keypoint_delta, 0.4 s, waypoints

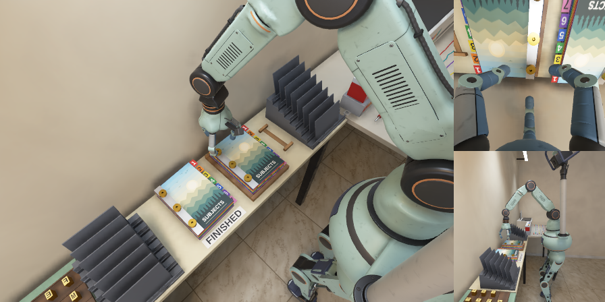R -69 671 507, -1 100 0, -96 -1 -29, 74, tips 0 -45 147, 39 22 147, -39 23 147. Base. Camera 803, -5 82 57, 100 6 0

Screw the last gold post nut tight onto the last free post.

R640442439505499502496500499t500500500i500500500m499500500 B500500500
